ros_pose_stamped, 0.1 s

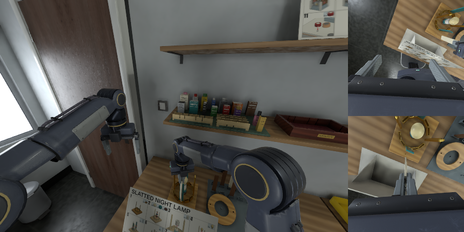R 470 -63 1046, 0 0 -100, 13 -99 0, 4. L 457 186 1260, 0 0 -100, 0 -100 0, 110. Base. Camera 65 -4 1593, 91 -5 -41, -5 -100 0
right_pose: {position: {x: 0.4700, y: -0.0632, z: 1.0464}, orientation: {x: 0.998, y: 0.063, z: -0.002, w: 0.001}}
right_gripper: {position: 0.0040}
left_pose: {position: {x: 0.4566, y: 0.1861, z: 1.2603}, orientation: {x: -1.000, y: 0.000, z: 0.001, w: 0.000}}
left_gripper: {position: 0.1100}
base: {forward: 0.0000, left: 0.0000, turn_left: 0.000}

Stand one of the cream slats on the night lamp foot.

right_pose: {position: {x: 0.4884, y: -0.0417, z: 1.0370}, orientation: {x: 0.989, y: 0.146, z: 0.000, w: 0.001}}
right_gripper: {position: 0.0000}
left_pose: {position: {x: 0.4567, y: 0.1861, z: 1.2601}, orientation: {x: -1.000, y: 0.000, z: 0.000, w: 0.000}}
